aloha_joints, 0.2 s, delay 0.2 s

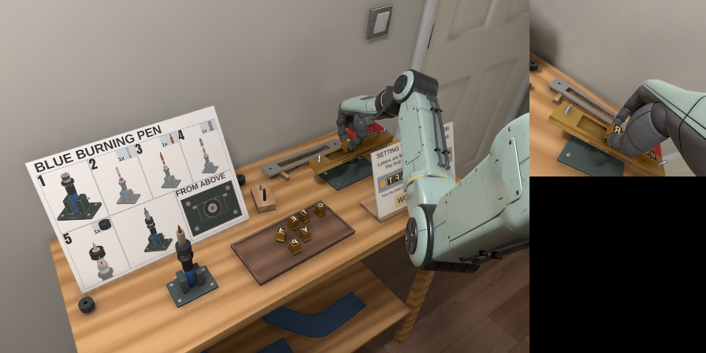R joints 21 23 87 25 -72 -34, 717 -136 941, 14 4 -99, 96 22 15, 4, tips 19 40 148, 22 73 150, 8 54 75, -14 52 68. Torso joints 716. Base. Camera -63 294 1532, 75 -19 -63, -26 -96 -2
[0.371, 0.398, 1.517, 0.442, -1.251, -0.590, 0.04, 0.019, 0.040, 0.148, 0.022, 0.073, 0.150, 0.008, 0.054, 0.075, -0.014, 0.052, 0.068, 0.716, 0.000, 0.000, 0.000]

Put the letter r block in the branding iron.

[0.376, 0.387, 1.522, 0.444, -1.245, -0.594, 0.00, 0.022, 0.054, 0.143, 0.024, 0.058, 0.146, 0.008, 0.054, 0.076, -0.014, 0.052, 0.068, 0.716, 0.000, 0.000, 0.000]
